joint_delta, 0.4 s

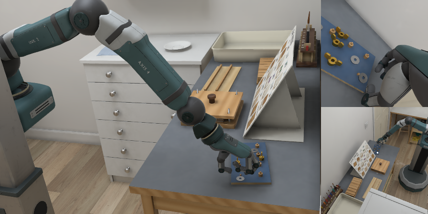R joints 87 64 80 -1 0, 109 -673 31, 0 0 -100, 5 -100 0, 19, tips 16 23 106, 17 71 108, 6 44 74. Torso joints 723. Base. Camera -787 -853 711, 82 36 -44, 34 -93 -12

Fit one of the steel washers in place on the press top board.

R492541465495505501t500500500i499500500m500500501 B500500500
